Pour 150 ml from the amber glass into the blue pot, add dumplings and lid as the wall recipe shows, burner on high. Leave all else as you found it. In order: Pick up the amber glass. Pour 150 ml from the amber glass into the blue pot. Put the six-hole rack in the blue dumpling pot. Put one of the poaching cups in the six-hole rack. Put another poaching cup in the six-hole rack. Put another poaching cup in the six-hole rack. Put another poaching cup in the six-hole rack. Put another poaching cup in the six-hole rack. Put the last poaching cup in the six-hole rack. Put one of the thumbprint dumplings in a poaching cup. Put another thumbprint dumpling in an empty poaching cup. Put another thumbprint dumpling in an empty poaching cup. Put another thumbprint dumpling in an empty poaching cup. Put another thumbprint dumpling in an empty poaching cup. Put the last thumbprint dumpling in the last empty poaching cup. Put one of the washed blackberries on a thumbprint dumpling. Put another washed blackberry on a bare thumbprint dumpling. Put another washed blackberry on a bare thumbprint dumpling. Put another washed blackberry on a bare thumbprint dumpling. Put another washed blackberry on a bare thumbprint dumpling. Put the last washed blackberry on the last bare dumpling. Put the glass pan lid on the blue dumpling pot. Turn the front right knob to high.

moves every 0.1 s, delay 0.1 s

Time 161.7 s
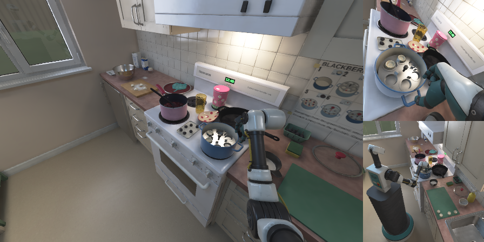C538 R571623376492600504499496600035t515512624i515581625m507543574r490540566l478539559e560616284 E502538

R555498476501519504500
R555498476501519504500
R555499477500519504500
R555498477501519505500
R555499476501519505500
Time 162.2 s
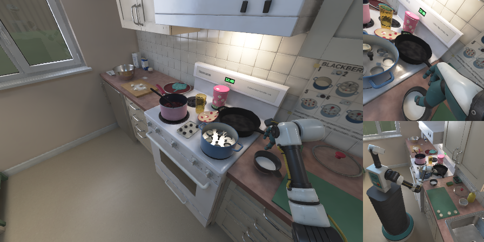C538 R603623364486599510537496593035t515512624i515581625m507543574r490540566l478539559e584616269 E502538

R554498476501519504500
R554498476501519504500
R554498476501519504500
R549498479501516503500
R539498483501513502500
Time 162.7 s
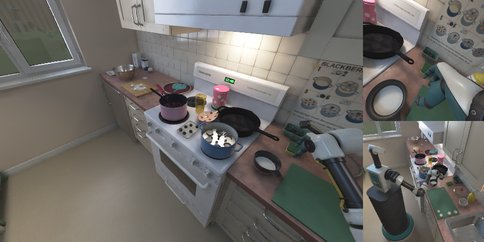C538 R631623352482597517566499575035t515512624i515581625m507543574r490540566l478539559e606605251 E502538

R526498488500509502500
hold
R501498499500501500500
R498499500
hold
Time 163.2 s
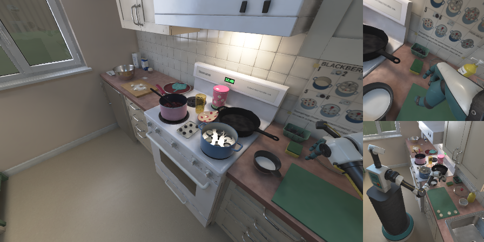C538 R640623348482596519573500568035t515512624i515581625m507543574r490540566l478539559e613598245 E502538

hold
B499501493
B497502480
B495504466
B493505454
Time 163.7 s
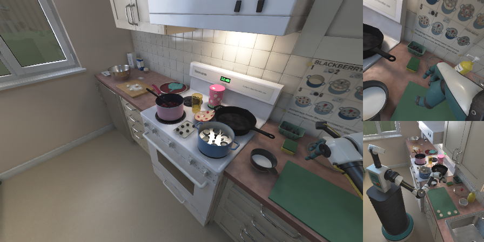C539 R640624348482596519573500568035t515512624i515581625m507543574r490540566l478539559e612598246 E502538

B491506443
B490507435
B489508430
B489508429
B490508428
